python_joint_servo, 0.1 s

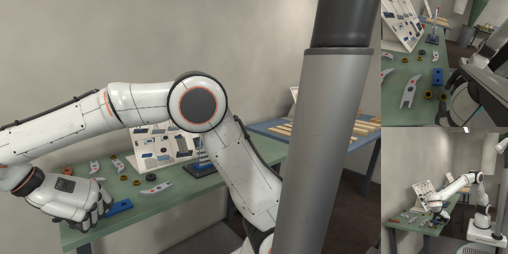R joints -60 25 86 -65 125 134, 409 358 25, 31 -6 -95, -33 -94 -6, 23, tips 24 36 155, 24 97 156, 9 62 106, -14 57 94, -30 56 85. Torso joints 275. Base. Camera -156 380 451, 79 -53 -30, -55 -84 2
arm.servo_j([-1.042, 0.442, 1.502, -1.126, 2.178, 2.344])
arm.gripper.move(0.023)
arm.move_thumb(0.024, 0.036, 0.155)
arm.move_index(0.024, 0.097, 0.156)
arm.move_middle(0.009, 0.062, 0.106)
arm.move_ring(-0.014, 0.057, 0.094)
arm.move_little(-0.030, 0.056, 0.085)
torso.move(0.275)
base.move(0.000, 0.000, 0.000)

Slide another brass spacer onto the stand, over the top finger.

arm.servo_j([-1.034, 0.447, 1.550, -1.078, 2.096, 2.404])
arm.move_thumb(0.023, 0.036, 0.155)
arm.move_ring(-0.014, 0.058, 0.093)
arm.move_little(-0.030, 0.055, 0.084)
